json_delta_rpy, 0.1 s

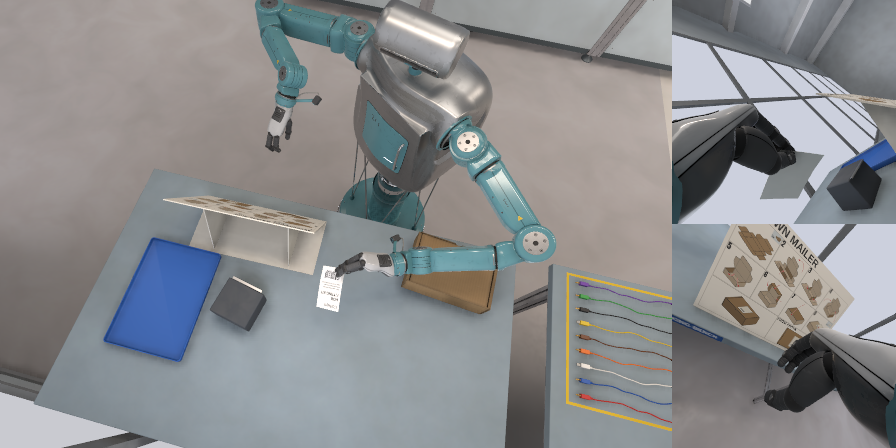R 411 -188 1012, 0 0 -100, 94 34 0, 40, tips 15 19 124, 21 75 125, 4 75 125. L 530 283 1068, 80 -36 -47, -42 21 -88, 0, tips 14 -41 124, 19 -51 125, 4 -52 124. Base. Camera 739 488 2056, -26 -30 -92, -80 60 3

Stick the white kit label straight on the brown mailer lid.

{"base": {"forward": -21.2, "left": 14.7, "turn_left": 3.0}}
